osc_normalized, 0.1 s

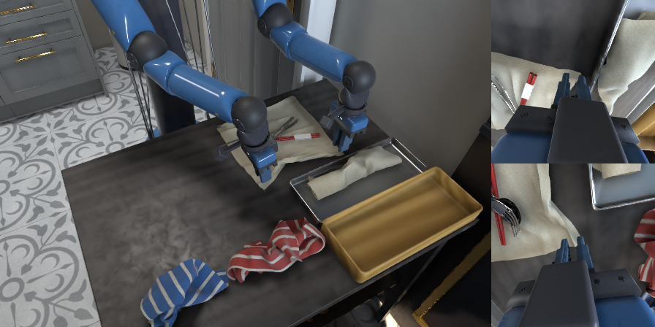R 580 32 41, 1 18 -98, 100 0 1, 16. L 583 275 35, 0 0 -100, 100 0 0, 16. Base. Camera 1104 -284 790, -58 30 -76, 46 89 -1

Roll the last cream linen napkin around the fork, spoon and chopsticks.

[0.000, 0.000, 0.000, 0.000, 0.000, 0.000, 0.66, 0.000, 0.000, 0.000, 0.000, 0.000, 0.000, 0.66, 0.000, 0.000, 0.000]
